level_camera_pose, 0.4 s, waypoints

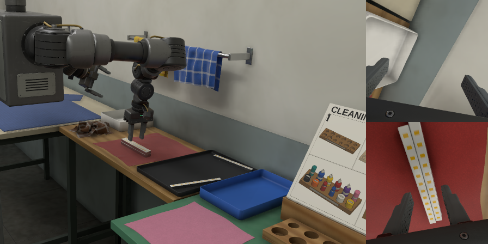R -162 539 1648, -11 99 13, -79 0 -61, 43. L -357 401 2009, 62 50 61, 22 -85 47, 110. Base. Camera 598, 1 27 96, 100 -5 0
R459635662489599513421500439043 L411600752562550561522415547110 B500500500

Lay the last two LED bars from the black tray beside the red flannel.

R463631659492598519411502455043
